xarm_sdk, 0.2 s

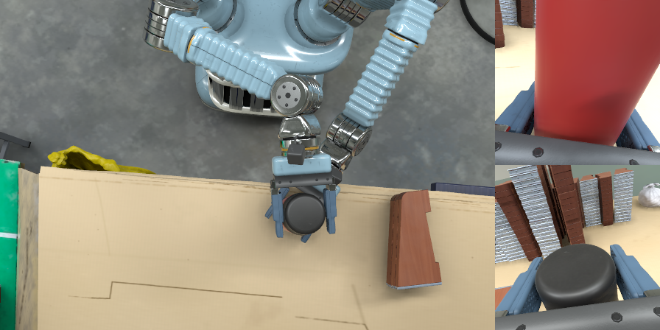R 638 98 242, 97 15 -18, 16 -99 0, 77. L 636 84 54, 87 -48 -14, -49 -87 0, 78. Camera 632 -3 1139, -10 -1 -99, -9 100 0
right.set_servo_cartesian([638.2, 98.0, 242.4, -179.7, -79.7, 8.7])
right.set_gripper_position(694)
left.set_servo_cartesian([636.1, 83.7, 53.9, 179.9, -82.2, -29.1])
left.set_gripper_position(704)

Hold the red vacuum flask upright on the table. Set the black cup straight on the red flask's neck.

right.set_servo_cartesian([638.3, 94.2, 241.7, -182.6, -79.6, 1.8])
right.set_gripper_position(608)
left.set_servo_cartesian([635.8, 84.5, 54.7, 179.6, -81.9, -28.6])
left.set_gripper_position(613)
